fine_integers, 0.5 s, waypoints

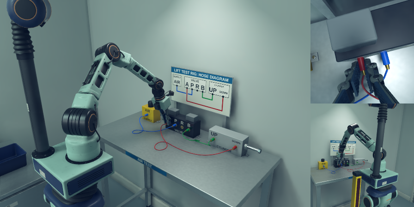R 673 113 65, 34 0 -94, 1 -100 0, 12. Base. Camera -440 -867 738, 67 65 -35, 69 -72 -2
67291,11289,6526,-30918,-138,-5450,1242,0,0,0

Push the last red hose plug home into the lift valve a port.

67179,11386,6519,-30967,-138,-5180,2963,-51,-2,3
